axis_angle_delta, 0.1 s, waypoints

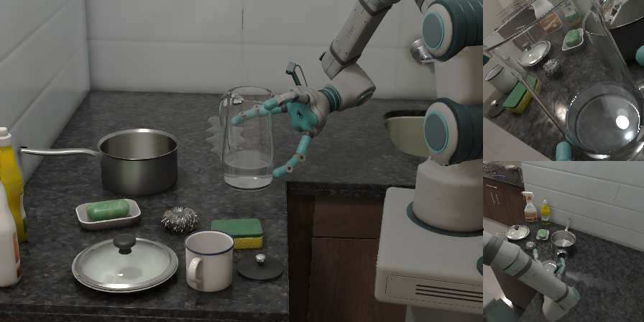R 431 -194 122, 64 74 -19, 27 -45 -85, 172, tips 0 -96 179, 82 48 179, -82 48 179. Camera 135 1433 763, 19 -90 -39, -98 -21 2

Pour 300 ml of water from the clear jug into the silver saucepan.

position: 0.6 0.7 -0.2; rotation: -0.06 0.06 -1.00 0.2; gripper: 17.2; thumb: 0.0 -0.1 -0.1; index: 0.0 0.0 0.0; middle: 0.0 0.0 0.0
